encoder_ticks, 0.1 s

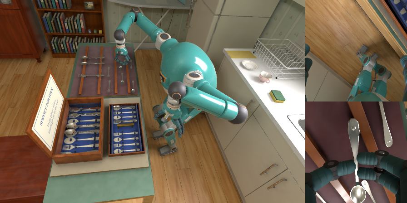R joints 115 95 -78 129 109 -84 -89, 385 -262 48, -8 5 -100, -85 52 9, 1, tips 0 -9 129, 12 9 130, -12 8 130. L joints 121 126 -68 120 -62 108 -28, 319 440 185, -1 0 -100, 57 -82 -1, 126, tips 0 75 145, 12 -74 147, -12 -74 147. Torso joints 365. Base. Camera 629 894 914, -29 -62 -73, -94 32 10
3353,3129,1158,3520,3283,1089,1036,1,0,-9,129,12,9,130,-12,8,130,3430,3477,1280,3409,1339,3276,1727,126,0,75,145,12,-74,147,-12,-74,147,365,0,0,2048

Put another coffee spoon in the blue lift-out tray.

3369,3024,1172,3517,3266,1103,1246,0,0,-5,126,12,4,128,-12,4,128,3430,3477,1280,3408,1340,3276,1727,126,0,75,145,12,-74,147,-12,-74,147,365,0,0,2048
